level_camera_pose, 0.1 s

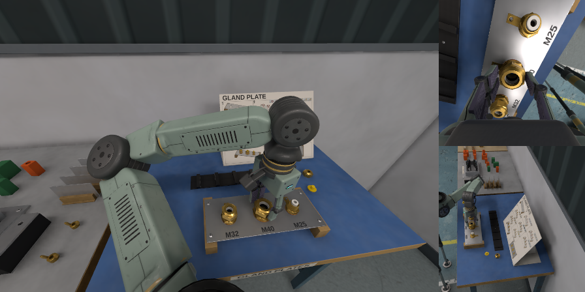R 121 356 227, 0 100 0, 44 0 -90, 50. Base. Camera 1323, 0 58 81, 100 0 0
R530589307500600500544500410050 B500500500

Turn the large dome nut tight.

R530589307501600500543500410062
